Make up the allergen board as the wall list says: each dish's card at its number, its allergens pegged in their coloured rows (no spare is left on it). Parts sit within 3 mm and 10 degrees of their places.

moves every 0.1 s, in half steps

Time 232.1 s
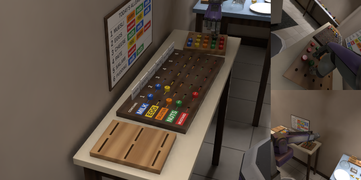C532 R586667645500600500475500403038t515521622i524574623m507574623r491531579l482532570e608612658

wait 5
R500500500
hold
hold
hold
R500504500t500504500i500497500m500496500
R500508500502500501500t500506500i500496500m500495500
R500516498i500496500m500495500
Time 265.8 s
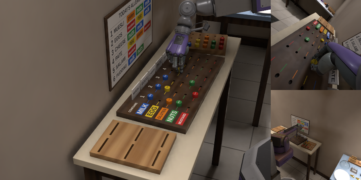C532 R538671568502600502457503410013t514532622i523560622m506561623r492529564l483531556e569614592

R503506505
R503502503496500501500
R502500501
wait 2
Rt501507498i500497499m500497499r500500499
R502496501t501500500i500501500m500501500r500500499l501500500
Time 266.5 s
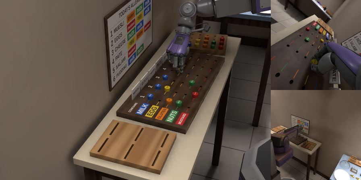C532 R538671569501600499457500410014t514532622i523560622m506561623r493529564l483531556e570616595

Rt500499500r499500500l499500500
Rr499500500l499500500
R500498502t500499500i500501500m500501500r500501500l500500501
Rr501500500l501500500
R502494501t500495500i500506500m500505500r500500501l501500501
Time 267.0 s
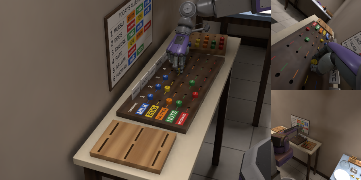C532 R538671569501600499457500410018t514530622i523562623m506563623r493529564l483531557e570616595

R502486501t500493500i500509500m500508500r499501504l500501504
R503474503t501491500i500511500m500510500r499501506l500500506
R507464511t501494500l500500510
R518464533500498502500r500500507l500500506
R531472558500496502500r500500506l500500506
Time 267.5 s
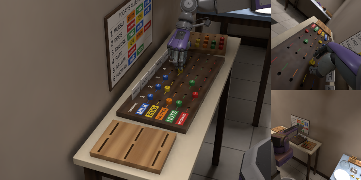C532 R539666571501600499458500409038t515521622i523574623m506574623r492530572l482531565e572611597

R544484588500494500500l500500504
R552492605500492500500r499501503l500500504
R557496614500492500500l500501502
R559498617502492500500l500501502
R559498617502492500500
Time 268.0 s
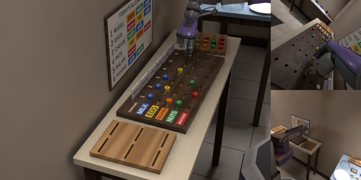C532 R551664594500600499463499407039t515521622i523574623m506574623r491531578l482532569e582609616

R559500617502490500500
R559500617502490500500l500501501
R559500617502490500500
R559498617501492498500
R559498617501492498500
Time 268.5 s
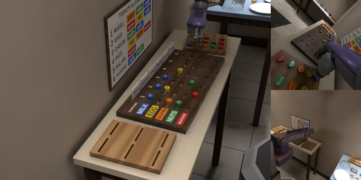C532 R564664622500600499470499405039t515520622i523574623m506574623r491531578l482532570e592609639

R557500614502492500500
R552502605502492500500
R544506586502494500500
R533512566501496498500
R521516542
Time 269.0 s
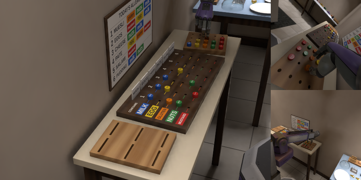C532 R575664643499600499474499403039t515520622i523574623m506574623r491531578l482532570e599610657

R512514522502498500500
R506508509502498500500
hold
hold
R500500500
hold
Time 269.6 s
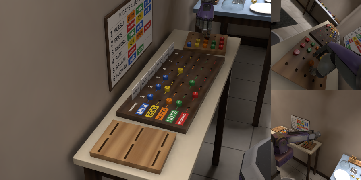C532 R577667647500600500476500403039t515520622i523574623m506574623r491531578l482532570e599612660

hold
hold
R502504500t500503500i500499500m500498500
R502510500t500506500i500495500m500495500
R502518500
R500520500t500505500i500495500m500495500
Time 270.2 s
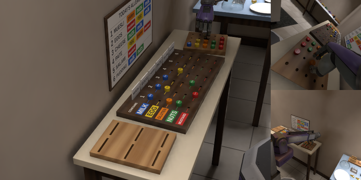C532 R577669647500600500476500403029t515526622i523570623m506570623r491531578l482532570e599613660

R500518502t500505500i500495500m500495500
R500510502t500505500i500495500m500495500
R502504500t500505500i500495500m500495500
R502500500t500505500i500495500m500495500
Rt500505499i500495499m500495500
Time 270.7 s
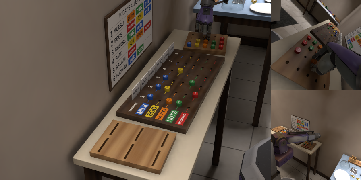C532 R577671647500600500476500403017t515531623i523563623m506563623r491531578l482532570e599616660

Rt500501499i500495499m500495500
Rt500504499i500499500m500499499
Rt501509497i500498500m500497498r500500498l501500499
Rt502515495i499495499m500495497r501499496l502499496
Rt502515494i499493498m500493497
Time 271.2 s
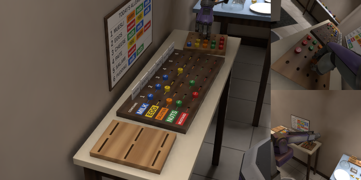C532 R577671647500600500476500403014t515533622i524562623m506562623r491531577l482532568e599616660

Rt501514495r500499496l502499496
Rr500499496l501499496
Rt501513496i498492498m500492497r500499496l501499496
Rr500499496l501499496
Rr500499496l501500496
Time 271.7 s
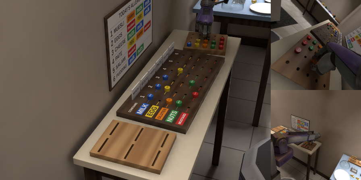C532 R577671647500600500476500403013t515533622i523562623m506561623r492529571l484530561e599616660

Rm500493497r500499496
Ri499493498r500499496l500500498
Rr500499496l500500498
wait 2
R502494500r500500497l500501500
R502488500
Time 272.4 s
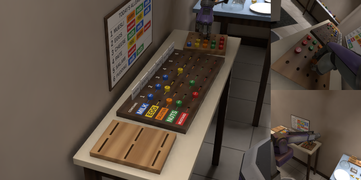C532 R577671647500600500476500403013t515533622i524561622m507561623r492528566l483530557e599615660

R502474500
R500462498
R497456488
R491458471502502500500
R480470443504504499500
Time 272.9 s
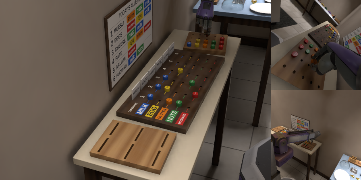C532 R576663645500600501475501403013t515533622i524561622m507561623r492528565l483531557e599609658

R469484417506506499500
R463494398508506498500
R458498387508508498500
R458498385508508498500
R457500383508508498500
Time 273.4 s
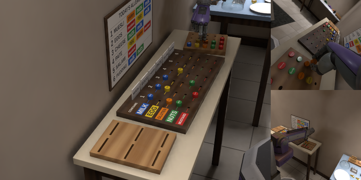C532 R567661622503600507470508405013t515533622i524561622m507561623r492528565l483531557e593605635

R459500382508508498500
R457500383508508498500
R458498385508508498500
R458498385508508498500
R458498385508508498500
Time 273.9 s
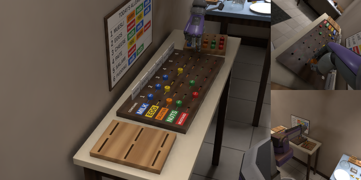C532 R557662594506599515465516408013t515533622i524561622m507561623r492528565l483531557e585604609

R458498387508508498500
R459498389508508498500
R463498398506508499500
R469500417504506499500
R477502438504504499500
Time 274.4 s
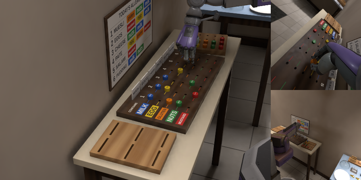C532 R548661570510597521459523412013t515533622i524561622m507561623r492528565l483531557e576603586

R487512462
R493522479500502500500
R499526494
R500522500
R502514501
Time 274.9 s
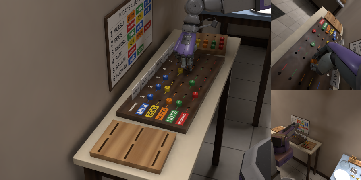C532 R546666564511597522458524412013t515533622i524561622m507561623r492528565l483531557e573607581

hold
hold
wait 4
R498502500
R498506499
R498506499
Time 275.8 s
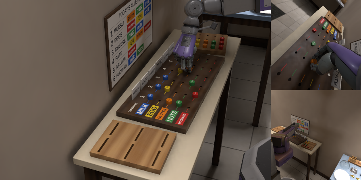C532 R545668564510597522458524412013t515533622i524561622m507561623r492528565l483531557e573608581

R500504498
R500502498
hold
R502500500497500503500
R502500501491500504500
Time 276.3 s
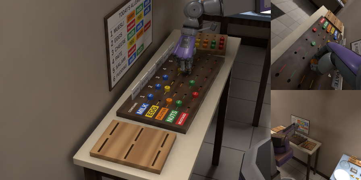C532 R545669563510597521458524412013t515533622i523561622m507561623r492528565l483531557e573609581

R503502505483500508500
R505504511476500512500
R505508513473500515500
R507510513474500512500
R504508509482500509500
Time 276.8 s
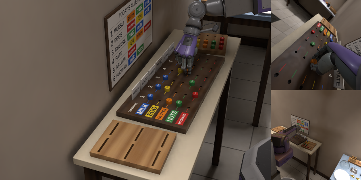C532 R545670565501600504457505410013t515532622i523561622m507561622r492528565l483531557e578614589

R503506505
R502504501496500501500
hold
hold
hold
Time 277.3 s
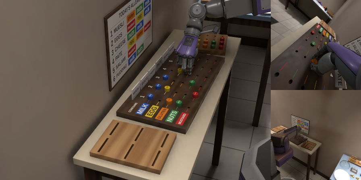C532 R546671565500600500457500410013t515533622i523561622m507561622r492528565l483531557e579615591

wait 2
Ri500494499m499493497r500501498
Rt501507498i500497500m499496499r500500499
R500496502t500499500i499500500m501500500r500500501
Ri499500500m501501500r500500501
Rt500499500i500501500
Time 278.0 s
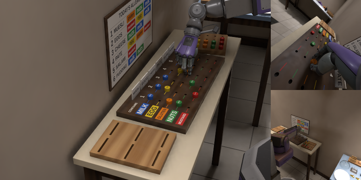C532 R546671565500600500457500410016t516531622i523562623m507562623r492528565l483531557e579615591

R502498501i500502500m500501500r500500499
Rt500499500i500503500m500501500
R502496501t500495500i500506500m500506500r499500500
R502492501t500492500i500510500m499510500r500500503l499501504
R503480503t500491500i500510500m499510500r499502507l499500508
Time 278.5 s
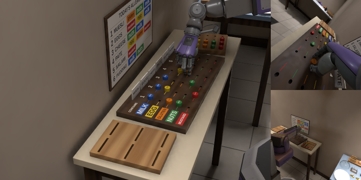C532 R546671565500600500457500410023t515528622i524567623m507566623r492528566l483531557e579615591

R505468505i500506500l499500510
R513464519500496500500t500497500r500501505l500500506
R526468539500494500500r500500504
R540478564500490500500r500501503l500501502
R553488584500486500500r500501503l500501502
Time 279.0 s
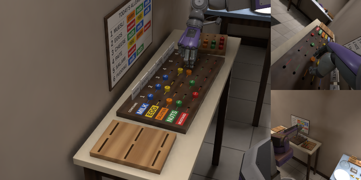C532 R549664570500600500460500409039t515521622i524574623m506574623r492530574l482531566e582609597

R561496596500484500500r500502503l500501504
R563498600500482500500
R564500602500482500500
R564500602500482498500
R564500602501484498500
